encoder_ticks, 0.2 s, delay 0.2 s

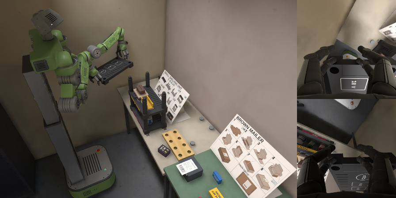R joints -64 -40 96 72 53 -152 4, 286 117 1097, 25 12 -96, -47 88 -1, 54, tips 19 -35 146, 18 35 146, -18 36 147, -18 -36 146. L joints 21 38 52 23 121 147 -142, 616 401 1106, 0 0 -100, 47 -89 0, 55, tips 18 36 147, 18 -35 147, -18 -35 146, -18 36 147. Torso joints 789. Base. Camera 76 -1359 2022, 32 71 -62, 90 -43 -3
1323,1592,3136,2871,2650,316,2088,54,19,-35,146,18,35,146,-18,36,147,-18,-36,146,2283,2478,2635,2312,3419,3719,429,55,18,36,147,18,-35,147,-18,-35,146,-18,36,147,789,0,0,2048

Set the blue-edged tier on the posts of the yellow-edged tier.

1325,1609,3125,2876,2635,324,2082,54,19,-35,146,18,35,146,-18,36,147,-18,-22,143,2278,2459,2660,2304,3412,3735,413,56,18,36,147,18,-36,147,-18,-29,145,-18,44,147,789,-13,-6,2054
